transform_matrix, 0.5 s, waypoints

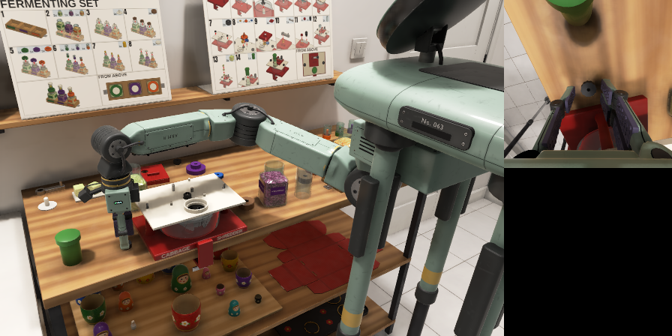R 509 532 40, 1 0 -100, 97 -25 1, 44. Base. Camera -340 696 632, 76 -47 -44, -52 -86 3
matrix: 0.251 0.968 0.006 0.509 0.968 -0.251 -0.003 0.532 -0.002 0.006 -1.000 0.040; gripper: 0.044
base: 0.000 0.000 0.000

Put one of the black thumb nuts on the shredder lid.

matrix: 0.251 0.968 0.006 0.509 0.968 -0.251 -0.002 0.530 -0.001 0.006 -1.000 0.017
